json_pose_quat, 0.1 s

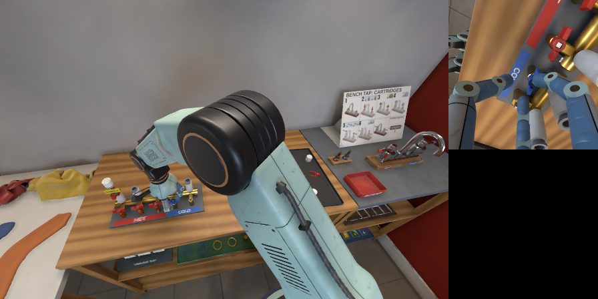R 409 332 955, -1 -3 -100, 100 -4 -1, 31, tips 0 -24 146, 21 11 147, -20 12 146. Base. Head -11 45. Camera 50 195 1561, 69 -13 -71, -18 -98 0
{"arm": {"position": [0.409, 0.332, 0.955], "rotation": [0.008, 0.722, 0.692, -0.017], "gripper": 0.031, "thumb": [0.000, -0.024, 0.146], "index": [0.021, 0.011, 0.147], "middle": [-0.020, 0.012, 0.146]}, "base": [0.000, 0.000, 0.000], "head": [-0.184, 0.787]}

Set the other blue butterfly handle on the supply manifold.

{"arm": {"position": [0.391, 0.333, 0.957], "rotation": [0.007, 0.721, 0.692, -0.018], "index": [0.021, 0.012, 0.146], "middle": [-0.021, 0.012, 0.146]}}
